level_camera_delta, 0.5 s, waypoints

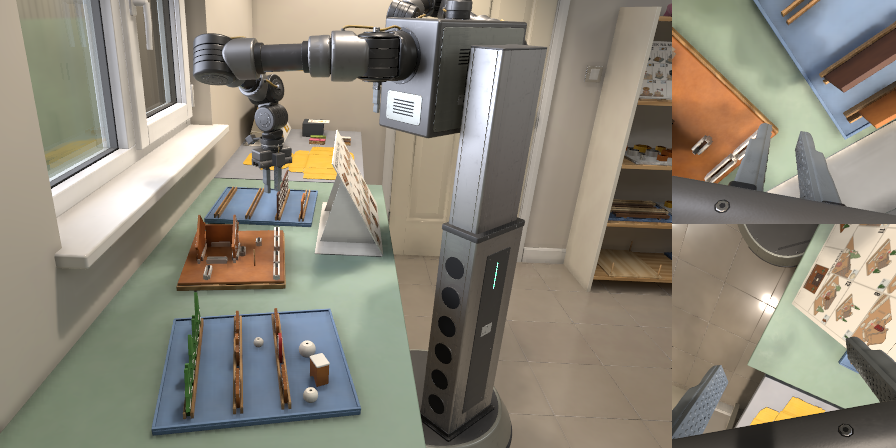R 188 291 1732, 0 100 0, -77 0 -63, 110. L -173 495 1467, 0 100 0, 77 0 64, 24. Base. Camera 636, 1 38 92, 100 -3 0

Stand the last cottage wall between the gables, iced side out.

R500500500 L571526603500569500500 B500500500
